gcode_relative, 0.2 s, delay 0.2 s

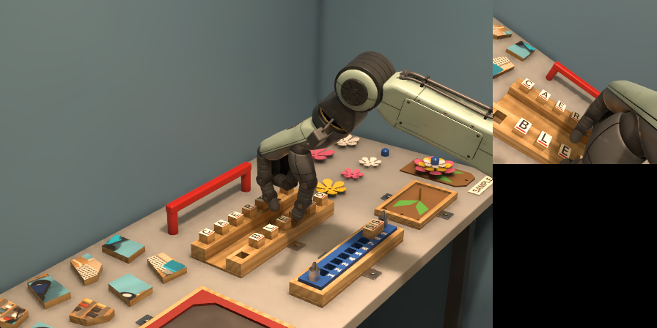R 604 198 66, 0 -1 -100, 98 18 0, 13, tips 19 34 148, 20 79 150, 8 52 89, -13 48 79. Camera -258 982 670, 71 -57 -41, -63 -77 0

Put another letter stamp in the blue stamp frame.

G91 G1 X0.3 Y-0.4 Z-4.3 A-0.1 B0.1 C0.0 S12.6
